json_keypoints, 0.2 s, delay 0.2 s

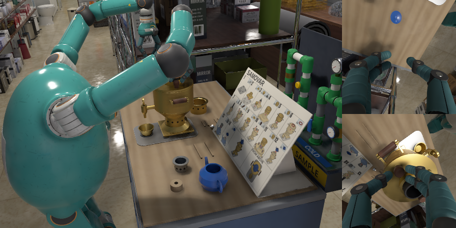R 429 -56 271, -10 10 -99, -76 63 14, 24, tips 0 -21 145, 12 20 146, -12 20 147. L 442 297 271, 0 0 -100, -99 -15 0, 30, tips 0 24 146, 12 -23 147, -12 -23 146. Base. Camera -4 -1137 727, 31 83 -46, 92 -38 -7
{"right": {"points": [440.3, -67.8, 389.5, 445.6, -69.8, 267.6, 411.7, -41.9, 273.7], "thumb": [0.0, -21.3, 145.1], "index": [11.5, 20.1, 146.4], "middle": [-11.5, 20.0, 146.6]}, "left": {"points": [441.8, 296.3, 391.3, 417.3, 293.0, 271.3, 466.5, 300.5, 271.4], "thumb": [0.0, 23.7, 145.7], "index": [11.5, -23.0, 146.8], "middle": [-11.5, -23.3, 146.4]}, "base": [0.0, 0.0, 0.000]}

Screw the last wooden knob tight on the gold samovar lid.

{"right": {"points": [444.8, -50.5, 385.8, 450.4, -47.3, 264.0, 407.7, -58.1, 269.8], "thumb": [0.0, -21.4, 145.1], "index": [11.5, 19.8, 146.3], "middle": [-11.5, 19.6, 146.5]}, "left": {"points": [441.7, 296.6, 391.7, 416.9, 293.3, 271.7, 466.5, 300.9, 271.7], "thumb": [0.0, 23.9, 145.8], "index": [11.5, -22.9, 146.9], "middle": [-11.5, -23.2, 146.5]}}
